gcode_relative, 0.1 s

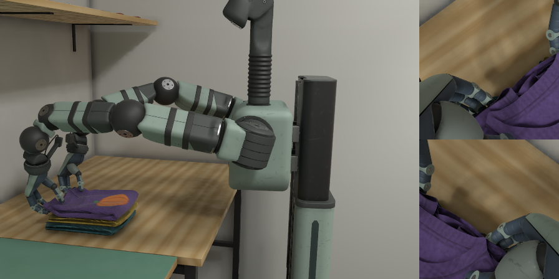R 589 32 69, -48 36 -80, 84 -9 -54, 26, tips 12 20 105, 18 59 106, 3 59 105, -11 59 102. L 603 145 70, -54 -25 -80, -84 9 54, 31, tips 12 -18 104, 18 -61 105, 3 -61 105, -10 -61 102. Base. Camera 81 1280 497, 9 -98 -20, -100 -9 2

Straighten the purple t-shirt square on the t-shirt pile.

T1 G91 G1 X2.8 Y-0.3 Z0.1 A-0.2 B-1.3 C-0.2 S31.0
T1 M100 (thumb) 0.0 -3.2 0.0
T1 M100 (index) 0.0 3.3 0.0
T1 M100 (middle) 0.0 3.3 0.0
T1 M100 (ring) 0.0 3.2 0.0
T2 G91 G1 X2.0 Y0.3 Z-0.1 A-0.2 B-1.3 C0.5 S36.3
T2 M100 (thumb) 0.0 2.8 0.0
T2 M100 (index) 0.0 -3.4 0.0
T2 M100 (middle) 0.0 -3.3 0.0
T2 M100 (ring) 0.0 -3.5 0.0
